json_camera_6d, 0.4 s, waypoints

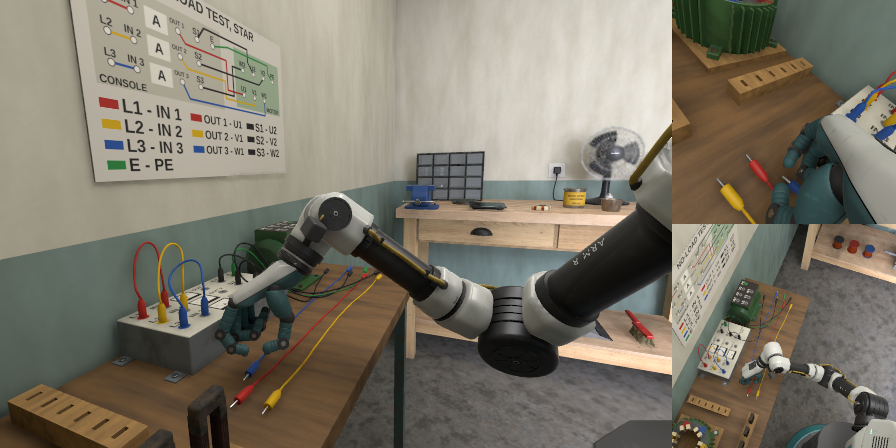R -112 187 471, 4 99 -13, -100 3 -8, 8, tips 17 31 107, 18 63 108, 6 44 74, -10 41 66, -21 39 60. Base. Camera 306, -2 -99 -17
{"arm": {"position": [-0.112, 0.187, 0.471], "rotation": [0.070, -0.137, -0.988, -0.997, 0.031, -0.075], "gripper": 0.008, "thumb": [0.017, 0.031, 0.107], "index": [0.018, 0.063, 0.108], "middle": [0.006, 0.044, 0.074], "ring": [-0.010, 0.041, 0.066], "little": [-0.021, 0.039, 0.060]}, "base": [0.000, 0.000, 0.000]}

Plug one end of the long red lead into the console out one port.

{"arm": {"position": [-0.121, 0.235, 0.456], "rotation": [0.060, -0.140, -0.988, -0.997, 0.031, -0.065], "gripper": 0.008, "thumb": [0.017, 0.031, 0.107], "index": [0.018, 0.064, 0.108], "middle": [0.006, 0.044, 0.074], "ring": [-0.010, 0.041, 0.066], "little": [-0.022, 0.039, 0.059]}, "base": [0.000, 0.000, 0.000]}
